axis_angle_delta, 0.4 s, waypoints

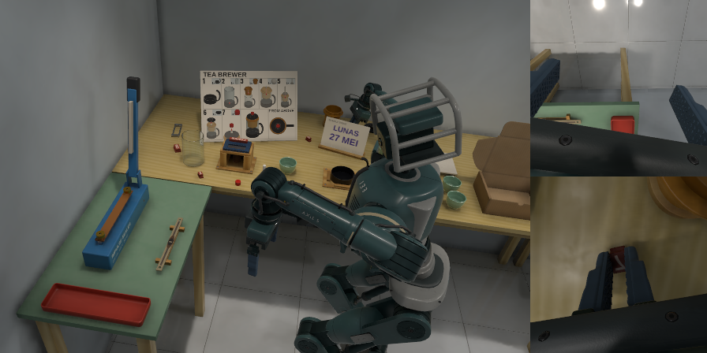R 295 -701 784, 27 18 -95, 54 -84 0, 14. L 284 435 1075, 0 0 -100, 0 100 0, 110. Base. Camera 46 1158 1897, 26 -75 -61, -92 -37 7

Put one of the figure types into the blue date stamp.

right position: 2.5 1.6 13.0; rotation: -0.03 0.00 1.00 14.4; gripper: 0.0
left position: 0.0 0.0 0.0
base: 0.0 0.0 0.0
